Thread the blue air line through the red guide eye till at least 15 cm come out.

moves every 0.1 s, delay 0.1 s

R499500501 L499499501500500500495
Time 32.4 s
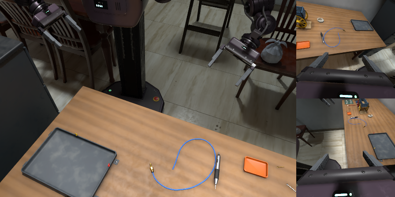C550 R425629433569564467459497409110e332612509 L568644396440562450427483566110e585583506

L497501498500499499500
L493504493501499498483
L487509484502498496500
L481515476504496494479
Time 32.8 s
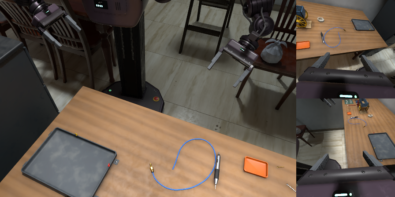C550 R425629433569564467459497409110e332612509 L566646394442564450426484565094e585583505

L476518470505495493500
L473520466504494493486
L472520464504494493500
L472520465504494493485
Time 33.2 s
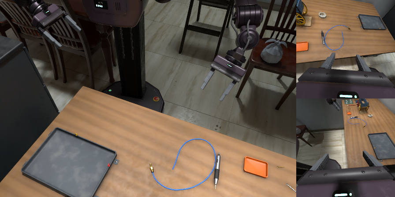C550 R425629432569564467459497409110e332612508 L555655379452573451420487558066e588586492

L472520465504495493500
L472520465503495493484
L473522466503495493500
R499499502 L473524466503495494492
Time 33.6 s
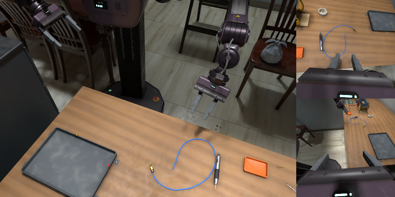C550 R425629432569564467459497409110e332612509 L543664363464580452415492551036e589596471

L474525467503495494500
L475527468503495494500e477529454
L478530473502496494500
L483532479501497495500
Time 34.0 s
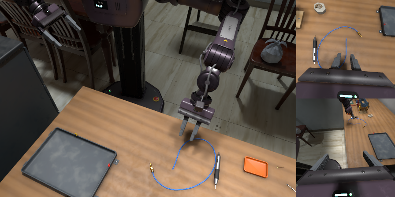C550 R425629433569564467459497409110e332612509 L532677348474585454411497545030e582611450

L489529488501497497500
L495521495
L499511499500499499500
hold
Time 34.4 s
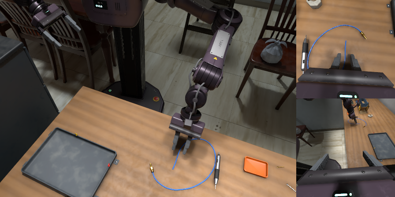C550 R425629433569564467459497409110e332612509 L528688343479587455409500542030e575617441

hold
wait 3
L500498502
hold
hold
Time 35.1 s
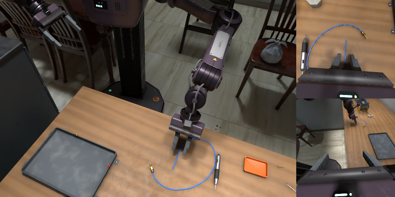C550 R425629433569564467459497409110e332612509 L528688343479587455409500542030e575617441

L500499501500500500490
L499500500
L499503500
L500504500
L500505500
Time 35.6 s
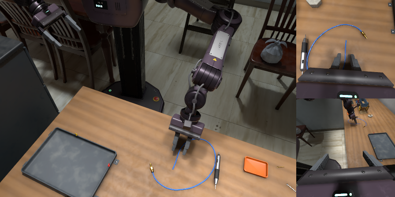C550 R425629433569564467459497409110e332612509 L528689343479587455409500542030e574618441

L499504500
L499504500
L500504500
L500504501
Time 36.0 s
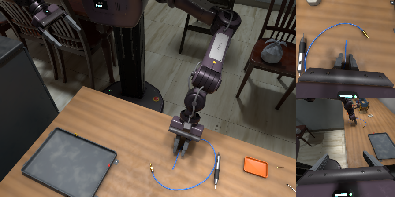C550 R425629433569564467459497409110e332612509 L528691342479587455409500542020e574619440

L499504502
L499503501
L500503501
L500504501
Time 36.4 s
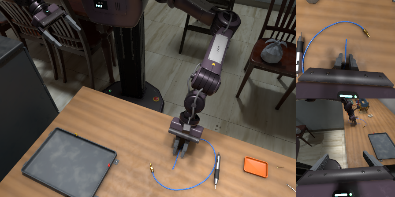C550 R425629433569564467459497409110e332612509 L528693342479587455409500542020e574619440

L500499501
hold
hold
hold
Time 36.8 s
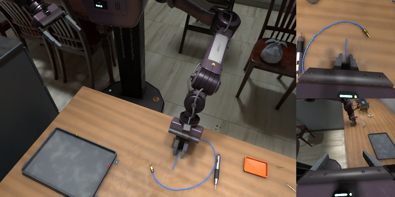C550 R425629433569564467459497409110e332612509 L528693342479587455409500542020e574619440

hold
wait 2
L500500501499501500480
hold
L500500501500500500500
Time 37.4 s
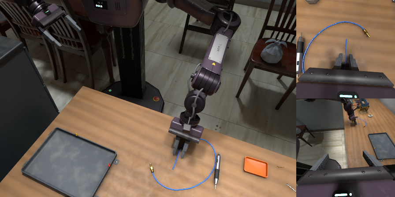C550 R425629433569564467459497409110e332612509 L528693342479586454409500542020e574619441

hold
hold
hold
hold
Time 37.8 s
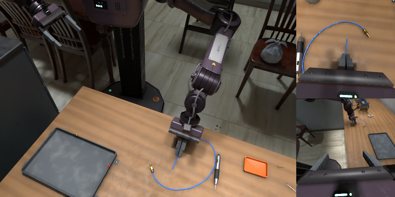C550 R425629433569564467459497409110e332612509 L528693342479587455409500542002e574619441

hold
L497491500
L494482500
L489473500500497501500
L483471501500495502500
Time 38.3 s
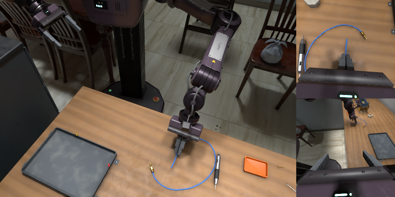C550 R425629432569564467459497409110e332612509 L526689342479587455409500542002e574618440

L474478500499490503500
L466488499498485504500
L464495499498482505500
L465498500498482506500
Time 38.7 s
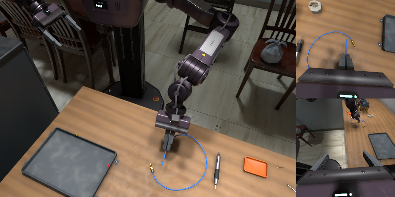C550 R425629433569564467459497409110e332612509 L514681341483585450403495525002e571619437

L466499500498483506500
L467499500498483506500
L467499500499482505500
L467499500499482505500
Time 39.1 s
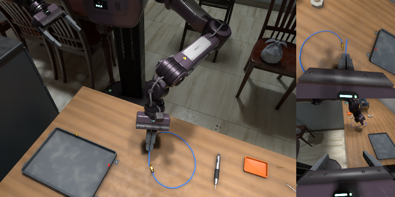C550 R425629433569564467459497409110e332612509 L499681341490582444401486498002e564623431

L467499500498482505500
L468499500498482506500
L469499500498483506500
L469499500498483505500
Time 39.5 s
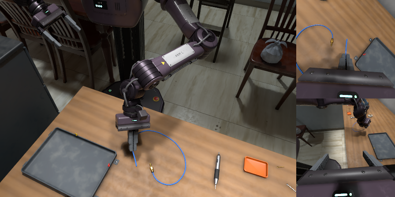C550 R425629433569564467459497409110e332612509 L484680340499580440407478472002e551628424

L468499501498482505500
L468499501499482506500
L468499501499482506500
L468499501498482505500
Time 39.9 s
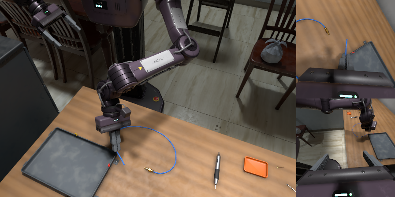C550 R425629433569564467459497409110e332612509 L470681340508580440420470449002e534632419

L467499500498482505500
L467500501498483506500
L468502502498484506500
L473505502498486505500
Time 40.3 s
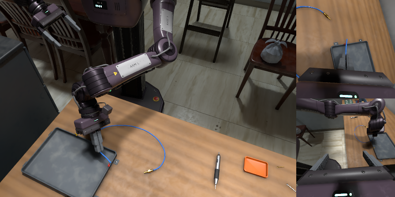C550 R425629433569564467459497409110e332612509 L455681340518579441439462430002e514634417

L484509501499492503500
L495511501500497501500
L501507501
hold
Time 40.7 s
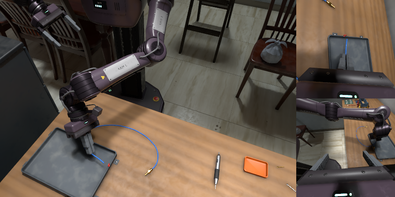C550 R425629433569564467459497409110e332612509 L449685340522579443449460424002e504633417

hold
hold
hold
hold
L502500501
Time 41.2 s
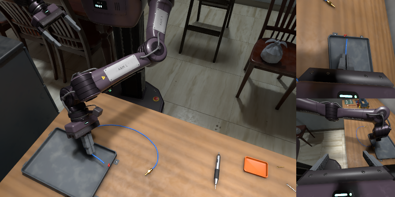C550 R425629433569564467459497409110e332612509 L449685340522579443448460424002e504633417

hold
hold
hold
L504501502
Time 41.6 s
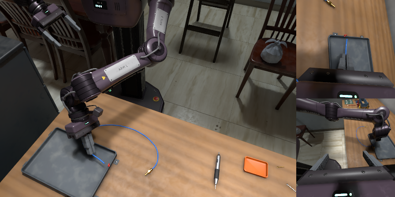C550 R425629433569564467459497409110e332612509 L449685340521579443448460425002e504633417

L507504502
hold
hold
hold
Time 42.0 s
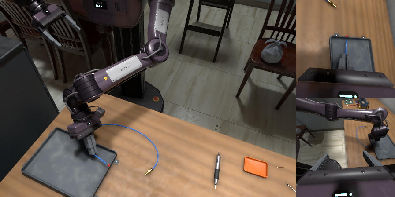C550 R425629433569564467459497409110e332612509 L451687340521579443448460425002e506634418

L504498499
L507497498
L507497498
L506498498
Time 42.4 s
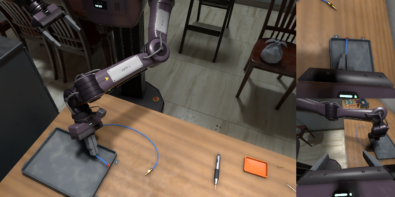C550 R425629433569564467459497409110e332612509 L452686339522579443448460424002e507634417

L507499496
L509500495
L511500493
L513500492
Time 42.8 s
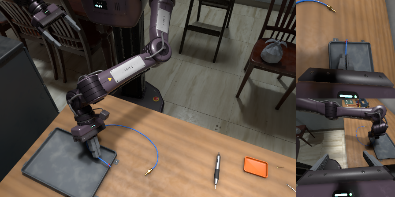C550 R425629433569564467459497409110e332612509 L455686337522579443448460424002e508633417

L514500492
L514500492
L513500493
L511500494
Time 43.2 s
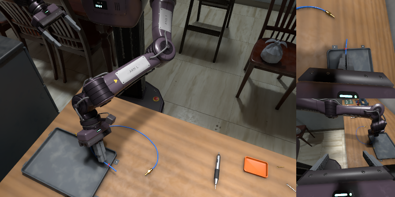C550 R425629433569564467459497409110e332612509 L461687333521579443448460424002e512632416

L507499497
L503499500
hold
hold
hold
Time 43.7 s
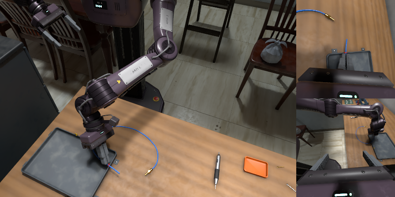C550 R425629433569564467459497409110e332612509 L463687331522579443448460425002e514632416

L501499501500500500520
hold
hold
hold
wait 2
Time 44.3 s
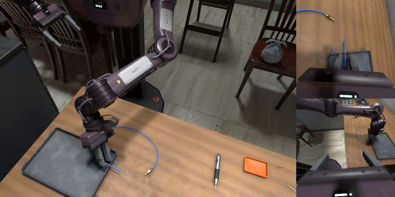C550 R425629433569564467459497409110e332612509 L463687331522579443448460424022e514632416

L502496503
L504490505
L508488503500501504500
L514490499501502511500
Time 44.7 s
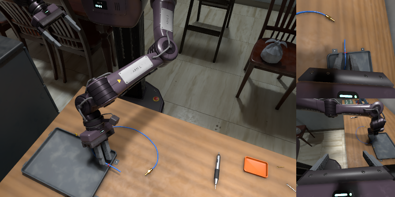C550 R425629433569564467459497409110e332612509 L463685332521579443448460425022e514632416

L519494496503503515500
L520498494503504516500
L516499494502504514500
L511499497501502509500
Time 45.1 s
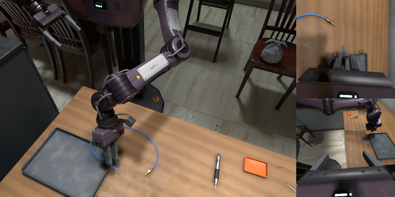C550 R425629433569564467459497409110e332612509 L470682330503583445454452425022e528633418

L506498499501501505500
hold
hold
hold
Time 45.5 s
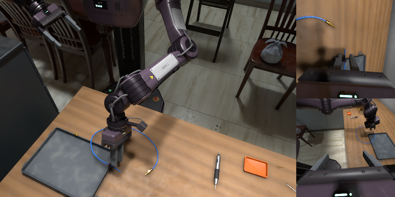C550 R425629433569564467459497409110e332612509 L473682329494584446456449426022e533633419

hold
L500504499500501500500
L498509497
L497512496500501499500
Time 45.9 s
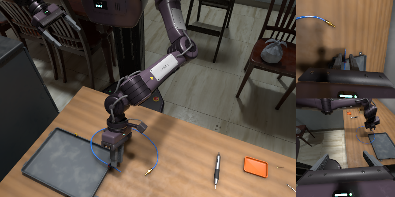C550 R425629433569564467459497409110e332612509 L473684329494584446456449426022e533634419

L497514495499502499500
L497511495
L498508497
L499503499
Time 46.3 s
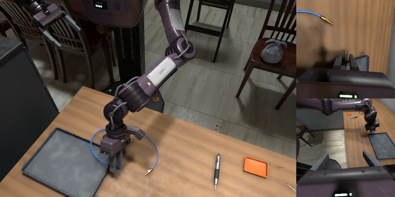C550 R425629433569564467459497409110e332612509 L471689326494584446454450427022e531634419

hold
hold
L501499501500500500478
hold
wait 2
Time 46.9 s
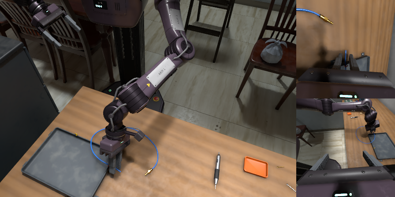C550 R425629433569564467459497409110e332612509 L471690326494584446454449427022e530634419

hold
hold
hold
hold
L507498498500499500500
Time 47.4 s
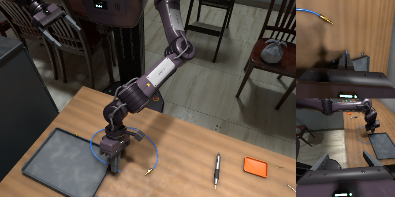C550 R425629433569564467459497409110e332612509 L471690326494584446454449427003e530634419

L515497493501498500500
L524495488501497500500
L529495486500496500500
L531496486500496500500
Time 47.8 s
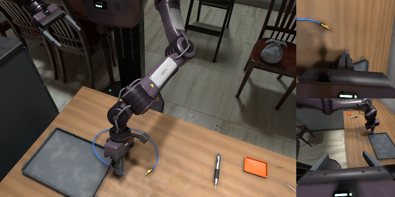C550 R425629433569564467459497409110e332612509 L477689322495584447456450425003e531633418

L532498487500496500500
L532499488499496500500
L532499489499496500500
L533499490500496500500
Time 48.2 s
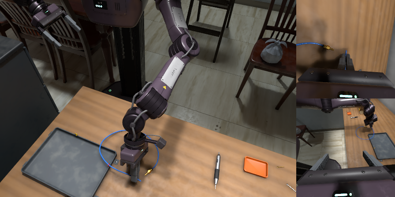C550 R425629433569564467459497409110e332612509 L490688316499584446460450423003e534631418

L533499491500496500500
L533501492500496500500
L532504493500496500500
L525505496
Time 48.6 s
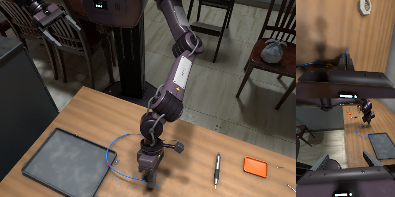C550 R425629433569564467459497409110e332612509 L505689311502584446465450420003e538629418

L518504498499498500500
L509502500
hold
hold
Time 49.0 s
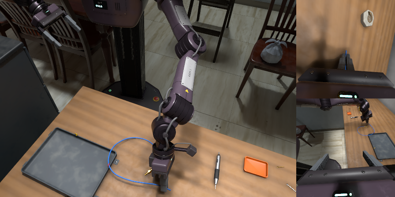C550 R425629433569564467459497409110e332612509 L513691310503584446468450420003e540628419

hold
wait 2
L499499502
hold
hold
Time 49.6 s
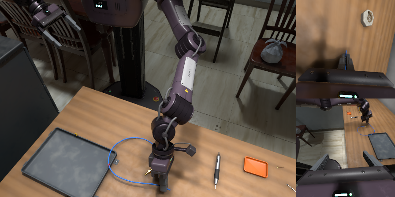C550 R425629433569564467459497409110e332612509 L513691310503584446468450420003e540629419

hold
L500498501500500500513
hold
L500499501
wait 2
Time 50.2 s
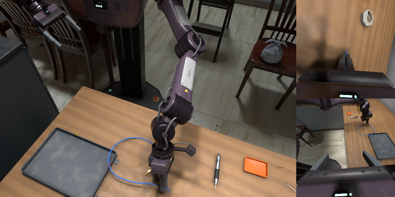C550 R425629433569564467459497409110e332612509 L513691310504584446468450420003e539628419

hold
L500495503
L500487505
L500476508500500500511
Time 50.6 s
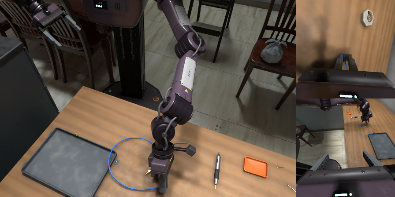C550 R425629433569564467459497409110e332612509 L513690310504584446468450420016e540628419

L500466511
L500460514500500500524
L499459515
L499465513501500500519
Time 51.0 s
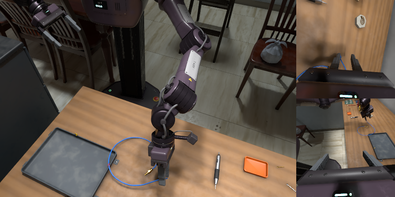C550 R425629433569564467459497409110e332612509 L513677314504584446468450420040e545626420

L500475509
L500486505
hold
hold
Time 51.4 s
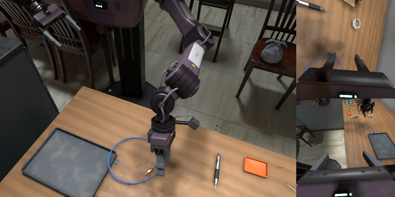C550 R425629433569564467459497409110e332612509 L512666318504584446468450420059e546623419

hold
hold
hold
hold
